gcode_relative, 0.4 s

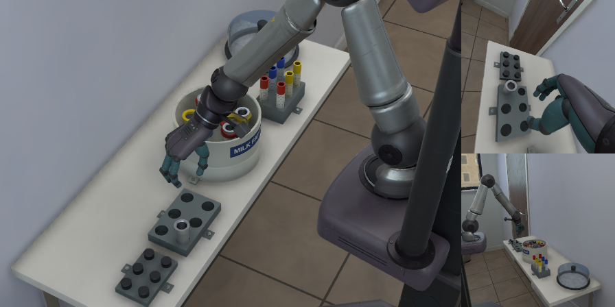R 446 201 152, 1 0 -100, 40 92 0, 42, tips 15 19 124, 24 75 125, 6 76 126, -10 41 65, -21 39 60. Base. Camera -320 1060 1365, 43 -56 -71, -80 -60 0

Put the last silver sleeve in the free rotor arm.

G91 G1 X-22.4 Y46.0 Z-32.5 A0.1 B0.3 C12.1 S41.4
